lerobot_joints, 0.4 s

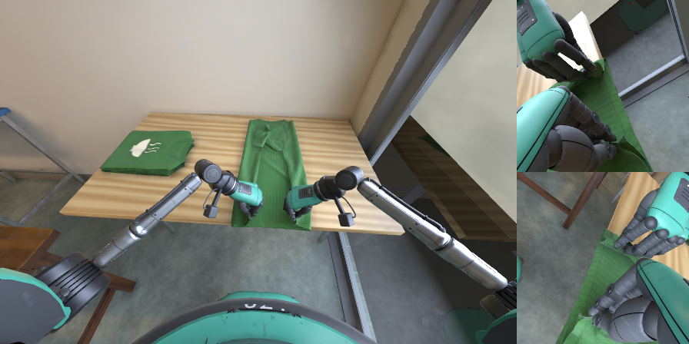R joints 24 45 -41 110 73 -68 -46, 371 -99 860, 0 -1 -100, 7 100 -1, 0, tips 14 44 124, 22 50 126, 3 49 126, -13 47 121, -27 49 110. L joints 22 30 -37 108 61 -76 -44, 377 43 859, 0 1 -100, -7 100 1, 0, tips 15 -39 125, 21 -51 126, 3 -47 125, -13 -47 122, -28 -49 109. Torso joints 324. Base. Head 3 46. Camera 103 4 1378, 66 4 -75, 5 -100 0
{"right_j1.pos": 24.3, "right_j2.pos": 44.8, "right_j3.pos": -41.4, "right_j4.pos": 110.5, "right_j5.pos": 73.2, "right_j6.pos": -68.1, "right_j7.pos": -46.4, "right_grip.pos": 0, "right_thumb_x.pos": 13.7, "right_thumb_y.pos": 44.3, "right_thumb_z.pos": 124.1, "right_index_x.pos": 22.0, "right_index_y.pos": 49.8, "right_index_z.pos": 125.5, "right_middle_x.pos": 3.1, "right_middle_y.pos": 49.5, "right_middle_z.pos": 125.9, "right_ring_x.pos": -12.9, "right_ring_y.pos": 47.1, "right_ring_z.pos": 121.2, "right_little_x.pos": -27.3, "right_little_y.pos": 49.1, "right_little_z.pos": 109.5, "left_j1.pos": 21.7, "left_j2.pos": 30.2, "left_j3.pos": -37.4, "left_j4.pos": 107.8, "left_j5.pos": 61.2, "left_j6.pos": -75.9, "left_j7.pos": -44.0, "left_grip.pos": 0, "left_thumb_x.pos": 15.0, "left_thumb_y.pos": -38.5, "left_thumb_z.pos": 125.1, "left_index_x.pos": 21.2, "left_index_y.pos": -50.9, "left_index_z.pos": 125.8, "left_middle_x.pos": 3.1, "left_middle_y.pos": -46.7, "left_middle_z.pos": 125.1, "left_ring_x.pos": -12.6, "left_ring_y.pos": -47.0, "left_ring_z.pos": 121.9, "left_little_x.pos": -27.7, "left_little_y.pos": -48.9, "left_little_z.pos": 108.9, "t1.pos": 324.4, "forward.pos": 0.0, "left.pos": 0.0, "turn_left.pos": 0.0, "pan.pos": 2.9, "tilt.pos": 45.7}

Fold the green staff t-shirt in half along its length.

{"right_j1.pos": 22.2, "right_j2.pos": 44.4, "right_j3.pos": -41.0, "right_j4.pos": 109.7, "right_j5.pos": 75.0, "right_j6.pos": -65.4, "right_j7.pos": -49.8, "right_grip.pos": 0, "right_thumb_x.pos": 21.0, "right_thumb_y.pos": 84.7, "right_thumb_z.pos": 98.5, "right_index_x.pos": 18.4, "right_index_y.pos": 25.7, "right_index_z.pos": 112.5, "right_middle_x.pos": 5.0, "right_middle_y.pos": 35.8, "right_middle_z.pos": 117.8, "right_ring_x.pos": -12.8, "right_ring_y.pos": 46.9, "right_ring_z.pos": 121.1, "right_little_x.pos": -27.9, "right_little_y.pos": 49.9, "right_little_z.pos": 109.4, "left_j1.pos": 20.1, "left_j2.pos": 29.8, "left_j3.pos": -37.0, "left_j4.pos": 106.4, "left_j5.pos": 63.0, "left_j6.pos": -73.0, "left_j7.pos": -47.6, "left_grip.pos": 0, "left_thumb_x.pos": 21.0, "left_thumb_y.pos": -83.2, "left_thumb_z.pos": 99.1, "left_index_x.pos": 18.2, "left_index_y.pos": -24.3, "left_index_z.pos": 111.6, "left_middle_x.pos": 5.8, "left_middle_y.pos": -34.6, "left_middle_z.pos": 118.7, "left_ring_x.pos": -12.6, "left_ring_y.pos": -47.4, "left_ring_z.pos": 121.8, "left_little_x.pos": -27.7, "left_little_y.pos": -48.8, "left_little_z.pos": 108.9, "t1.pos": 324.4, "forward.pos": 0.1, "left.pos": 0.0, "turn_left.pos": 0.0, "pan.pos": 2.9, "tilt.pos": 45.7}
